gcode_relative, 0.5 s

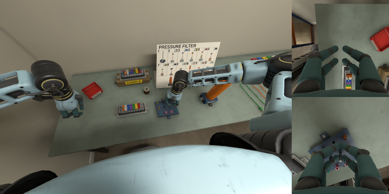R 392 -232 50, 0 0 -100, -51 -86 0, 0, tips 19 -6 131, 19 7 131, -19 10 131, -19 -10 131. L 360 267 201, 1 25 -97, 100 -3 0, 9, tips 19 12 131, 19 -12 131, -19 -13 131, -19 12 131. Base. Head -11 58. Camera 121 -13 616, 52 -10 -85, -19 -98 0

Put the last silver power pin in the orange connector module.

T1 G91 G1 X5.8 Y65.2 Z74.7 A0.1 B-0.2 C4.0 S0.0
T2 G91 G1 X-0.3 Y-0.4 Z0.2 A0.0 B0.0 C0.0 S8.4
